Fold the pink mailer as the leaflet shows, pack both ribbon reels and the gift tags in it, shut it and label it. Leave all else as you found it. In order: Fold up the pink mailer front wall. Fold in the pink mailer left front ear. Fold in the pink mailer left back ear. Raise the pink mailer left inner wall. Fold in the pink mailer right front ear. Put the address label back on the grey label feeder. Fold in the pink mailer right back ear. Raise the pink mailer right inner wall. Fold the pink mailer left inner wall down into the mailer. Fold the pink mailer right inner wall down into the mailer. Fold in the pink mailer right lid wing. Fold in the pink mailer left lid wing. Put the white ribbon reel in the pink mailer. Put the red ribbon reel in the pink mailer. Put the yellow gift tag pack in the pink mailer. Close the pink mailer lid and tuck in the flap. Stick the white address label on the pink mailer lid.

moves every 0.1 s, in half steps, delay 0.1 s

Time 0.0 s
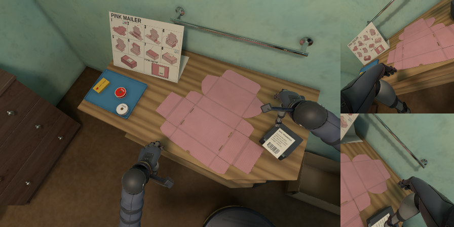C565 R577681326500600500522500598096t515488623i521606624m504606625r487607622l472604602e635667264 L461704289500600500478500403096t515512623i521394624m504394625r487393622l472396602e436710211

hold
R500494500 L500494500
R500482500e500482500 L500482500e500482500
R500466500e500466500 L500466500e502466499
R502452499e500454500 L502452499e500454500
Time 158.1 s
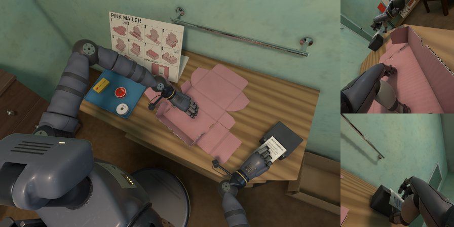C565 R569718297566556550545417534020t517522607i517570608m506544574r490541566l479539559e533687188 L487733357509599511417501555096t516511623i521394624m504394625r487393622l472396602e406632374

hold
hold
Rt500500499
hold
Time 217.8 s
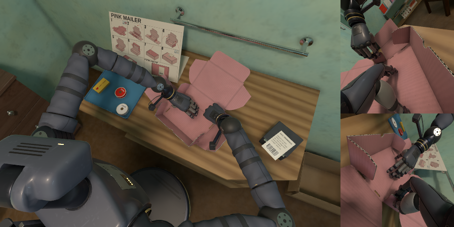C565 R523721339532589532426502567000t512538624i521553625m504553624r488550622l472550609e551668234 L488733357511599510416503554096t514514621i523400626m504393625r487393622l472396602e406634374

R472532478505498497500 Li500509502
R479534480505500497500 Li500510502
R484534484504500495500t506512497r500498499 Lt500494501
R486532488
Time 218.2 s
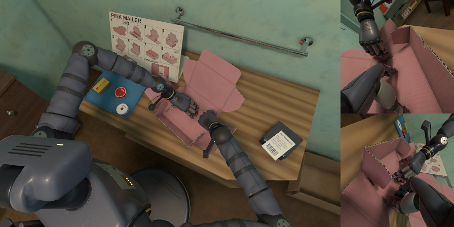C565 R518725334536586537426502567000t513539624i521553626m504553624r488550622l472550609e550672230 L488733357511599511416503555096t514513621i522400626m504393625r487393622l472396602e406634374

R489530491 Li500510502
R493530493
R495530496 Lt501494501
R496530498
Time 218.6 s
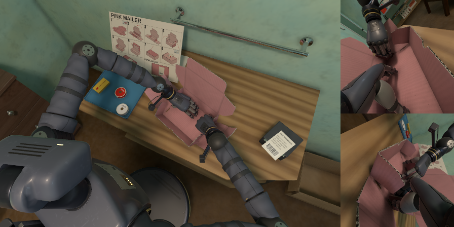C565 R516729332537585537425503567000t515539624i521554626m504553624r488550622l472550609e549675229 L488733357511599511416503555096t514513621i521399626m504393625r487393622l472396602e406634374

R500530500
R502532503 Lt502495501i500510502
R505536504
R505534504t501511496m500499500
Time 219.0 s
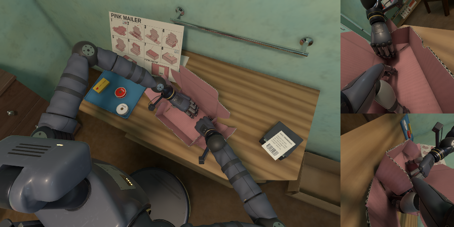C565 R515732332536585538425502567000t515539625i521552625m504552624r488549621l472550609e549676228 L488734357511599511417503555096t513513621i521399626m504393625r487393622l472396602e406634374

R507534503
Lt503495501
hold
Lt504495501
hold
hold
Lt505495501
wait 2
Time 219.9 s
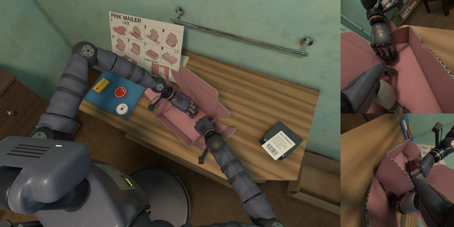C565 R515732332536585539425502567000t515537625i521551625m504552624r488548621l472550609e549676229 L488734357511599511417503555096t514513621i521399625m504393625r487393622l472396602e406634374

hold
Lt506495501
Lt506495502
Li501510502
hold
Lt506494502
hold
Lt506495501
hold
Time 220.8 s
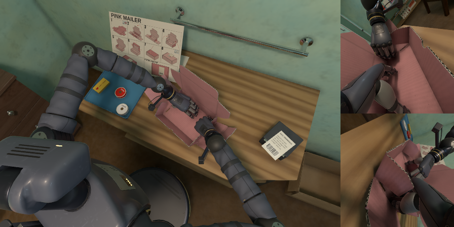C565 R515732332536585539425502567000t515537625i521551625m504552624r488548621l472550609e549676229 L488733357511599511417503555096t514514622i521400626m504393625r487393622l472396602e406635374

hold
Lt507495501
hold
Lt506495501i500510502
hold
hold
hold
hold
Lt505495501
hold
hold
hold
hold
Lt505495501
hold
hold
Li500510502
hold
hold
hold
Lt505495501
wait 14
L498498501t502483504i500512502m500506500r500506500l500504502
L500460500t501478503i500514500m500513500r500512500l500509505
L504420499i501509499m500512500r500511500
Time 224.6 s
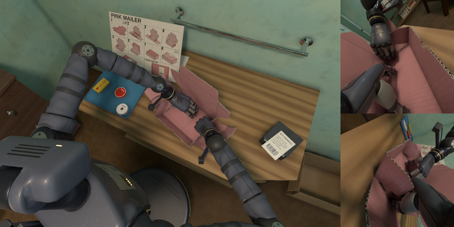C565 R515732332536585539425501566000t515537625i521550624m504552624r488548621l472550609e549676228 L487732356510599511417502556086t516503624i521408627m504397625r487397622l472399604e406630373

L499400496498502497500t499490500i500505499m500512500r500511500l501506503e464436494
L489402484488508486500t500493500i500509500m500512500r500511500l501509503e420482512
L475414471478516476500t500493500i500504500m500512500r500511500l501510502e387530523
L460438453475520468500t500500499i500504500m500510500r500511500l500508501
